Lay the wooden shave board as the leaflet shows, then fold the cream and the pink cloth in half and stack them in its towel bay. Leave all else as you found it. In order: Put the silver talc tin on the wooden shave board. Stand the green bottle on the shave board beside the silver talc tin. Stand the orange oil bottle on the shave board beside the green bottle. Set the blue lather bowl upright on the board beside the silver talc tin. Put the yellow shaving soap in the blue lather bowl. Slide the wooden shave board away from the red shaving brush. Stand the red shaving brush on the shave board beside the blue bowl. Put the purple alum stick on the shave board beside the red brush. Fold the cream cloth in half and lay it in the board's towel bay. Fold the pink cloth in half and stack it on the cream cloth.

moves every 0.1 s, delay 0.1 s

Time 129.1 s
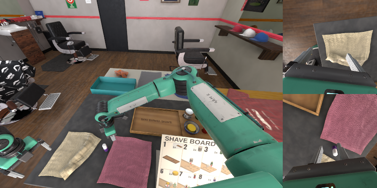C541 R453648326501600500540500408046e538563341 L378641296500600500540500592110e338559216 E491541

R482509489
R493505495
R499501498
hold
hold
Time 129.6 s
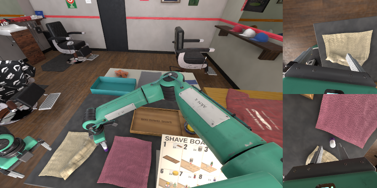C541 R446651322500600500540500408046e533565340 L378641296500600500540500592110e338559216 E491541

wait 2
R502499499
R504499499
hold
R502499500
hold
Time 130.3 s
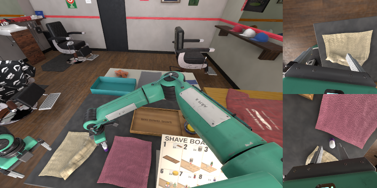C541 R446651322500600500540500408046e533565340 L378641296500600500540500592110e338559216 E491541

hold
R497505494
R494511489
R496520491
R499526496
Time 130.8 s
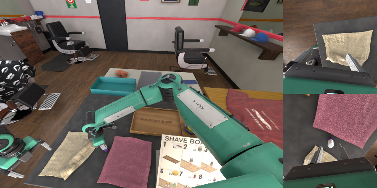C541 R444657319500600500540500408046e531568339 L378641296500600500540500592110e338559216 E491541

R501524499
R501516499
R501508499
hold
hold
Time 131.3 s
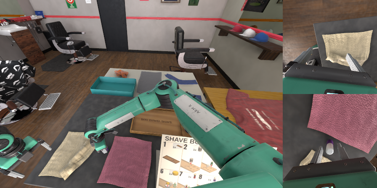C541 R444665319500600500540500408046e529573338 L378641296500600500540500592110e338559216 E491541

R501498499500500500460
R501499499500500500460
R501499499500500500468
hold
R501498499
R501490499
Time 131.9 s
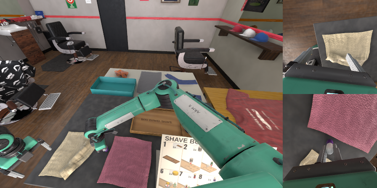C541 R444665318500600500540500408020e529573338 L378641296500600500540500592110e338559216 E491541

R504481501
R518474507
R532472514
R541473518
R545476520
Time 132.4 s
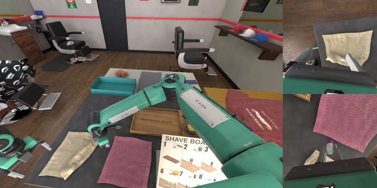C541 R453653323500600500540500408020e543564342 L378641296501600500540500592110e338559216 E491541

R545477519499500500500e545480507
R545478518
R546480518500501500500
R547481518
R548481517
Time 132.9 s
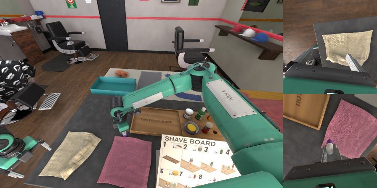C541 R478642334499600500539500408020e570554344 L378641296501600500540500592110e338559216 E491541

R549481516
R549482514
R549483513e547487486
R549484512e544489484
R550484512e546491481
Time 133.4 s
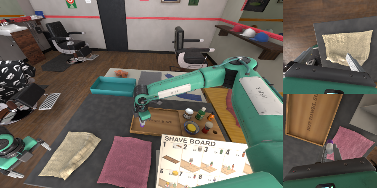C541 R505631343500600501539501408020e597547336 L377640296500600500540500592110e338559215 E491541

R551485511e546493478
R551487509499501500500e545494475
R551487508
R551487507
R552489505
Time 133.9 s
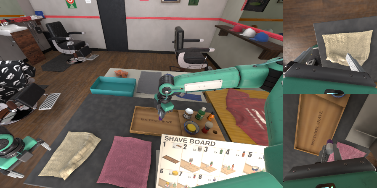C541 R533624349499600500539500408020e623545321 L377640296500600500540500592110e337559215 E491541

R552490504
R553492503e535502465
R553493502e532503464
R552494500e530506463
R553495499e527507462
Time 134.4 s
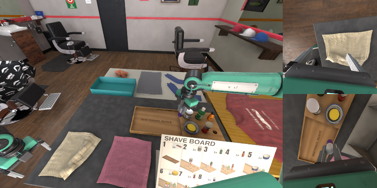C541 R562620352500600500539500408020e642547300 L377641296500600500540500592110e337559216 E491541

R553498498500500500500
R552500497
R552503496
R552507495
R551512493500501500500
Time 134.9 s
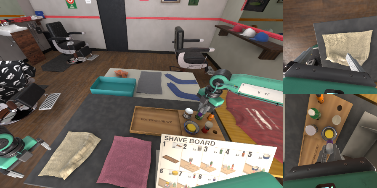C541 R592620350500600500539500408020e654554278 L377640296500600500540500592110e337559216 E491541

R549516493
R546522493
R542528493
R535536495
R527542495
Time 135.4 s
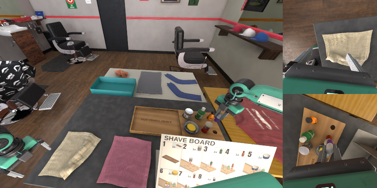C541 R618632347500600500538500407020e658559264 L377640297500600500540500592110e337559216 E491541

R517543497
R510540498
R504530499
R501519499500500500500
R500508499
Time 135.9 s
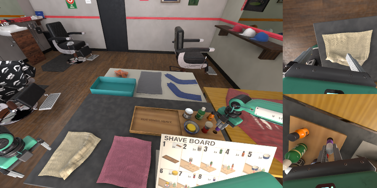C541 R625654346500600500538500408020e658560267 L377640296500600500540500592110e337559216 E491541

R500502498
hold
hold
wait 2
R499498500
R498498499
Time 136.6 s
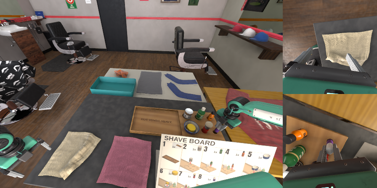C541 R625655346500600500538500407020e658560267 L377640296500600500540500592110e337559216 E491541

hold
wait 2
R500500499
R499502499
R499504499
R499505499
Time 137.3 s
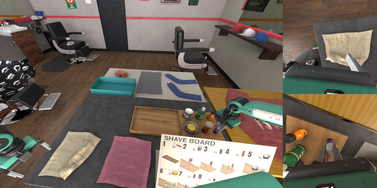C541 R624656346500600500538500407020e657560268 L377640296500600500540500592110e337559216 E491541

R500505499
R500504499
R500504499
R500505499
R500505499
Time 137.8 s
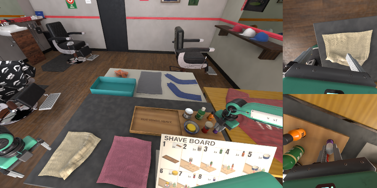C541 R624659345500600500538500408020e657560269 L377640296500600500540500592110e337559216 E491541

R500504499
R500504499
R500504499
R500504499
R500505499
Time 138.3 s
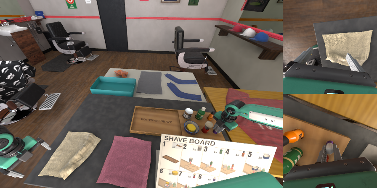C541 R624662345500600500538500407020e657560271 L377640296500600500540500592110e337559216 E491541

R500499499
hold
hold
hold
hold
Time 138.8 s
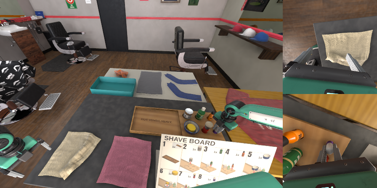C541 R624662345500600500538500408020e657560271 L377640296500600500540500592110e337559216 E491541

hold
R500499499500500500516 L505494499500501500460
L512491499500502500460
R500495499 L525498498500504500460
R500489499 L536507498500505500500
R500479499 L541515498500506500500
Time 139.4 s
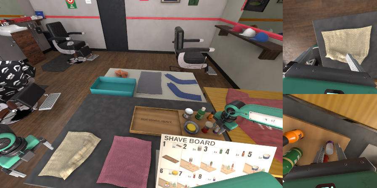C541 R624661345500600500538500408036e657560270 L385639296500600500544500590110e337559222 E491541

R498470499 L542521498500507500460
R492461499500502500500 L537526497500506500460
R483456497500504500509 L531527497500505499470e504505539
R470460496500505500500 L520523498500504499500e504505529
R459470495500505500500 L509517499500503500500
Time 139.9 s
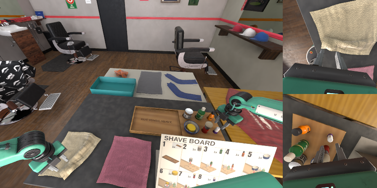C541 R619641345500600500534500406045e658559264 L405652295500600500553500585036e338562242 E491541

R453478494500505500500 L503509499
R450483494500505500500
R449487494500505500500e491493531
R449489495500505500500e488492534
R449491495500505500500e486491536 L500500499
